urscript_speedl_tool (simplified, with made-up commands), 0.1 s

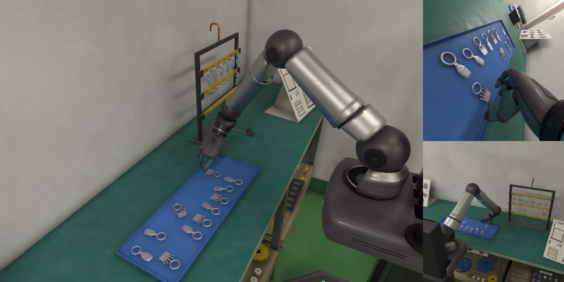R -22 687 895, -27 96 12, -42 0 -91, 23, tips 16 21 106, 16 73 107, 7 44 74, -10 40 66, -21 39 60. Base. Camera 1496, -1 54 84, 100 1 0

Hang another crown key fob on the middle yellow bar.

speedl(in_tool([0.015, 0.003, 0.060, -0.01, 0.00, -0.04]), a=5)
rq_move(195)
set_thumb([0.000, 0.000, 0.000])
set_index([0.000, 0.000, 0.000])
set_middle([0.000, 0.000, 0.000])
set_ring([0.000, 0.000, 0.000])
set_little([0.000, 0.000, 0.000])
set_base([0.000, 0.000, 0.00])
